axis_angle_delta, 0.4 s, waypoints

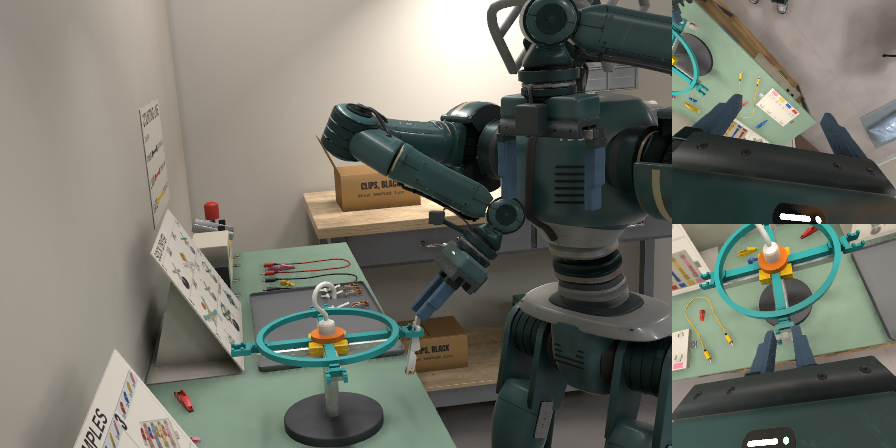R 352 -75 1026, 59 -38 -71, -54 -84 0, 23. L 433 238 1272, 0 0 -100, 0 100 0, 110. Base. Camera 1218 805 1476, -60 -76 -23, -77 63 -7

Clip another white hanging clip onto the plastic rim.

right position: 5.0 -8.0 1.8; rotation: 0.53 0.85 0.04 6.7; gripper: 3.4
left position: 0.0 0.0 0.0
base: 0.0 0.0 0.0
